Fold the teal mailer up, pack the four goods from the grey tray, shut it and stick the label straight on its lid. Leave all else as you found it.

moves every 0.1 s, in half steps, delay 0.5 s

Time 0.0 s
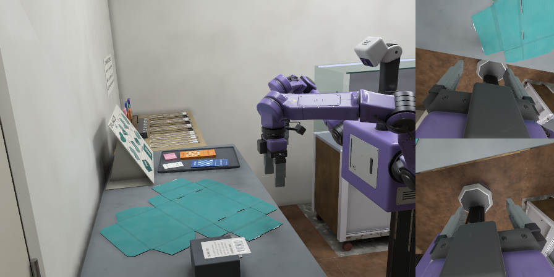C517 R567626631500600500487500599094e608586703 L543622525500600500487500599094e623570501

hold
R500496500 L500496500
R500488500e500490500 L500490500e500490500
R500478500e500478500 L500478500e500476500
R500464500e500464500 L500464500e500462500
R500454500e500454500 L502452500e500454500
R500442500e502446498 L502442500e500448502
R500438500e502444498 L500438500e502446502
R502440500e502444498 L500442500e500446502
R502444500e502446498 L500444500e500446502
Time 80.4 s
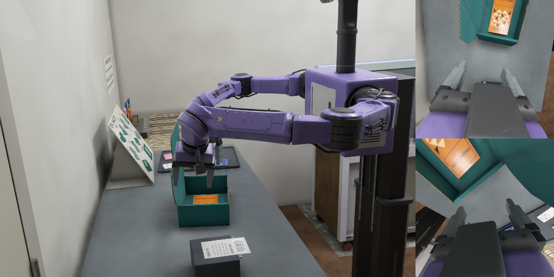C517 R493633607500600500415500552094e535574677 L483613505489590541599513500080e571570469

R484532653500578500500e561508555
R487552643502570500500e552512542
R491564620502556500500e537516528
R494560592502542500500e526516519
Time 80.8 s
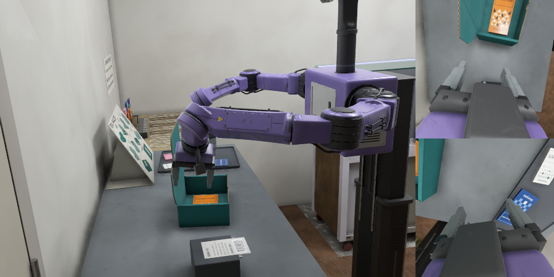C517 R490633635500600500446500584094e546573695 L483613505489590541599513500080e571570469

R498542554502526500500
hold
R499504506
hold
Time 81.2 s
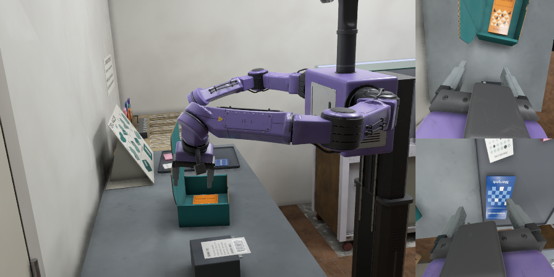C517 R488640661501600500489500599094e557574705 L483613505489590541599513500080e571570469

hold
R535514496500500500460
R563530493500502500460
R563550493500502500467
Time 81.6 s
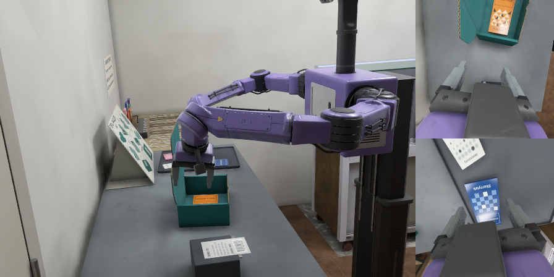C517 R487646671501600501505499600094e560576707 L482613505489590541599513500080e571570469

R539558496
R514554497
R504542498
R500524500
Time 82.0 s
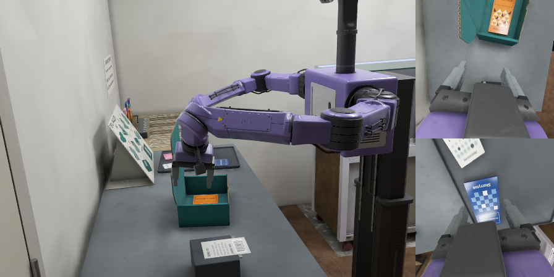C517 R490648670501600501505499600068e561576708 L482613505489590541599513500080e571570469

R504510504
R510506515
R516504524
R514502522
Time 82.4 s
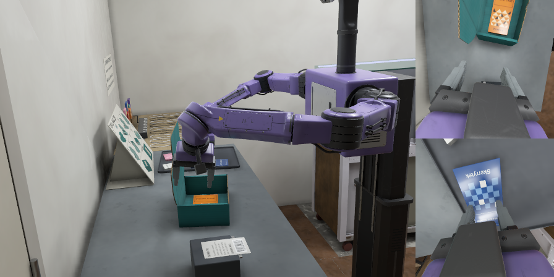C517 R496657670501600501506499600050e565577710 L483613505489590541599513500080e571570469

R509496513
R502480504
R496460496500500500540
R496440496500500500540
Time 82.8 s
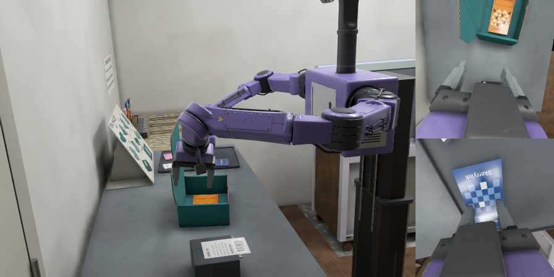C517 R497658670500600500506500600050e565578711 L483613505488590541599513500080e571570469

R498432496500500500536
R500448500
R500474500
hold
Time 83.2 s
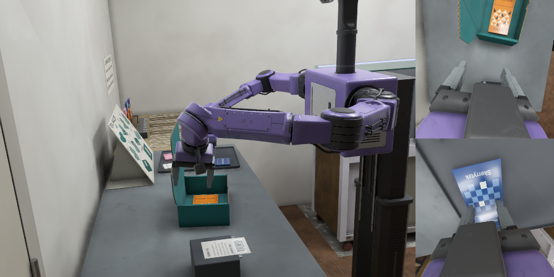C517 R498657673501600501506499600050e568577712 L482613505489590541599513500080e571570469

hold
hold
hold
R502532502
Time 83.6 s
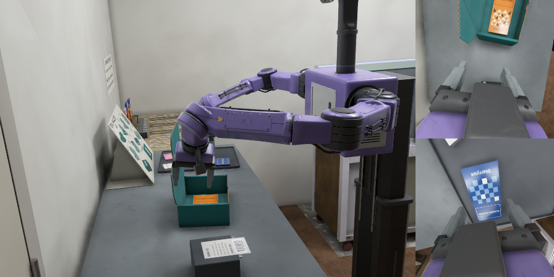C517 R498647672500600501506499600093e569575713 L483613505489590541599513500080e571570469

R504564502500498500500e494518495
R504578502e492520495
R504568502e492518495
R502542500e492512495
R502520500500500500460
